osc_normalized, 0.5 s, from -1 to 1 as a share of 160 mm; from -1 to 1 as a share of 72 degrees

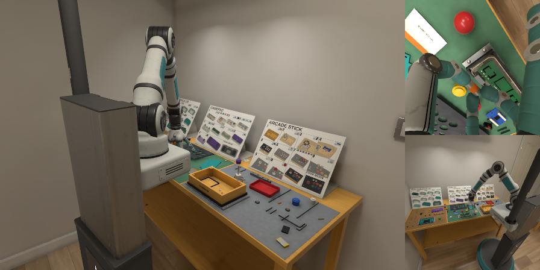R 441 303 938, 0 -1 -100, 19 98 -1, 22, tips 0 -19 132, 100 -33 140, 11 16 132, -11 15 132, -100 -32 140. Base. Camera -368 -661 1465, 69 65 -31, 69 -72 1

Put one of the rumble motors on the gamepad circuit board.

[-0.060, 0.214, -0.306, 0.001, 0.001, 0.028, 0.77, 0.000, 0.000, 0.000, -0.009, 0.007, 0.011, 0.000, 0.000, 0.000, 0.000, 0.000, 0.000, 0.005, -0.001, 0.000, 0.000, 0.000, 0.000]
